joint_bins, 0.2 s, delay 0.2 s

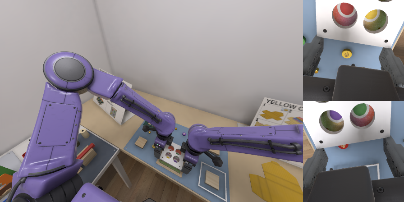R joints 137 14 45 121 -41 -57 5, 375 -55 55, 1 -1 -100, 100 -9 1, 94. L joints 138 17 42 121 -41 -57 -10, 388 81 54, 0 2 -100, -100 9 0, 94. Torso joints 719. Base. Camera 129 32 591, 71 29 -64, 38 -92 0

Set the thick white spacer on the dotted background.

124 125 126 127 122 132 130 255 124 125 125 128 122 134 129 255 128 128 128 128
